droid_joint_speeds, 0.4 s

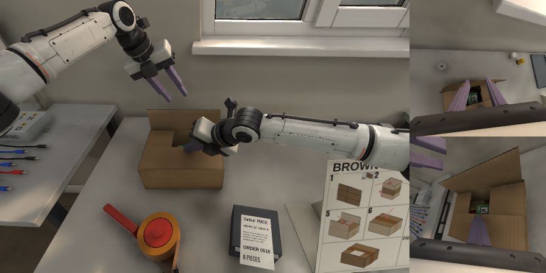R joints 77 26 -92 91 63 -40 -97, 573 52 132, 42 56 -72, 0 -79 -62, 0. L joints 92 16 -78 44 94 -74 -150, 697 94 255, 28 -37 -89, -1 -92 38, 47. Torso joints 380. Base. Head 0 43. Camera 152 0 575, 73 0 -68, 0 -100 0

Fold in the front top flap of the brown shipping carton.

[0.00, 0.00, 0.00, 0.00, 0.00, 0.00, 0.00, 1.00, -0.43, 0.15, 0.36, -0.10, 0.29, 0.30, -0.41, 0.93, 0.000, 0.000, 0.000, 0.000, 0.00, 0.00]
